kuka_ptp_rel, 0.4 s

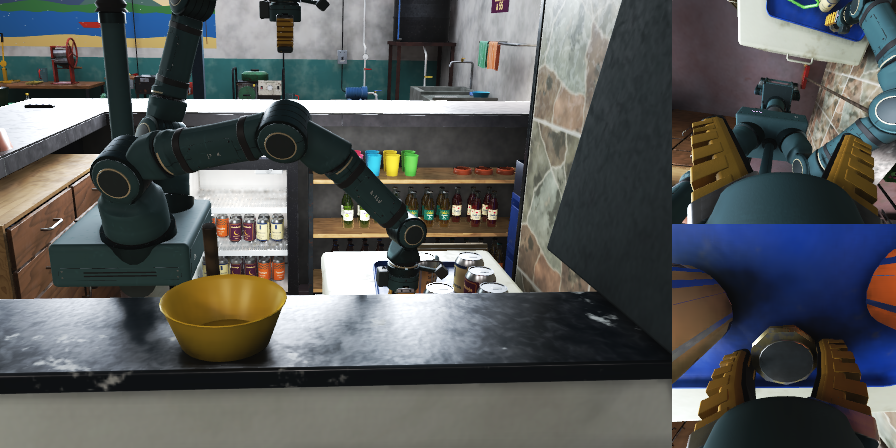R joints 13 64 7 75 -36 46 14, 644 -231 870, -2 2 -100, 5 -100 -2, 62. L joints -45 16 1 81 -14 97 46, 393 -21 1421, 0 0 -100, 0 -100 0, 87. Torso joints 190. Camera 418 -1458 1469, 6 95 -30, 100 -6 1

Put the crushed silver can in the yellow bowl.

R: PTP_REL {A1 -0.49, A2 -2.66, A3 0.35, A4 1.39, A5 0.64, A6 1.40, A7 -0.11}
R: GRIP(33.8)
L: PTP_REL {A1 -0.01, A2 -0.06, A3 0.00, A4 0.06, A5 0.00, A6 -0.01, A7 0.02}
